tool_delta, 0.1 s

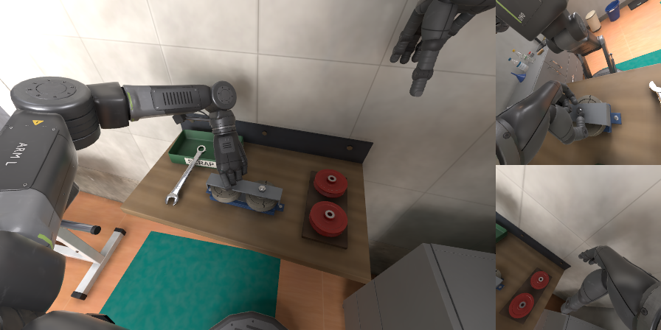R 249 151 341, 0 100 0, 24 0 97, 96, tips 15 -12 123, 21 106 124, 4 106 125, -13 107 122, -28 104 102. L -67 468 375, 1 100 0, -23 1 97, 15, tips 17 -26 107, 17 -68 108, 7 -43 75, -10 -40 66, -22 -39 60. Base. Head 14 46. Camera 1415, -2 73 68, 100 2 0

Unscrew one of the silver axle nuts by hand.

R501500500 L502499504500501563500t500500500m500500500r500500500l500500500 B500500500
